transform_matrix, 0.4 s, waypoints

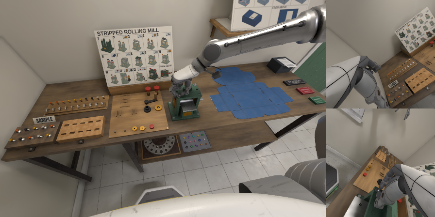R 541 -153 165, 0 3 -100, 7 100 3, 1, tips 18 38 122, 19 63 125, 7 48 73, -11 45 65. L 435 517 445, 0 0 -100, -100 0 0, 104, tips 9 10 133, 25 -112 135, 6 -113 135, -11 -113 131. Base. Head -9 51. Camera 129 -11 599, 61 -10 -78, -16 -99 0
right matrix: -0.998 0.067 0.000 0.541 0.067 0.997 0.031 -0.153 0.002 0.031 -1.000 0.165; gripper: 0.001; thumb: 0.018 0.038 0.122; index: 0.019 0.063 0.125; middle: 0.007 0.048 0.073; ring: -0.011 0.045 0.065
left matrix: 0.000 -1.000 -0.002 0.435 -1.000 0.000 -0.002 0.517 0.002 0.002 -1.000 0.445; gripper: 0.104; thumb: 0.009 0.010 0.133; index: 0.025 -0.112 0.135; middle: 0.006 -0.113 0.135; ring: -0.011 -0.113 0.131
base: 0.000 0.000 0.000
head: -0.158 0.897

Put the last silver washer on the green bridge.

right matrix: -0.998 0.066 0.000 0.541 0.066 0.997 0.031 -0.153 0.002 0.031 -1.000 0.165; gripper: 0.008; thumb: 0.016 0.033 0.122; index: 0.018 0.069 0.124; middle: 0.007 0.048 0.075; ring: -0.011 0.044 0.068
